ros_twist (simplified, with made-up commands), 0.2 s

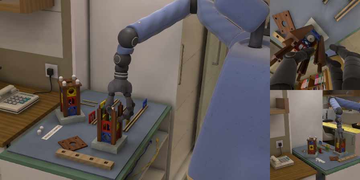R 629 -58 152, -8 20 -98, -55 -83 -13, 22, tips 0 -12 176, 15 57 178, -15 8 177. Base. Camera -287 1128 930, 53 -75 -39, -81 -58 4

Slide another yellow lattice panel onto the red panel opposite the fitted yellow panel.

twist: {linear: {x: 0.000, y: 0.000, z: 0.000}, angular: {x: 0.00, y: 0.00, z: 0.00}}
gripper: {position: 0.019}
thumb: {thumb_x: 0.000, thumb_y: -0.017, thumb_z: 0.006}
index: {index_x: 0.000, index_y: 0.000, index_z: 0.000}
middle: {middle_x: 0.000, middle_y: 0.041, middle_z: 0.007}
cmd_vel: {linear: {x: 0.000, y: 0.000}, angular: {z: 0.00}}
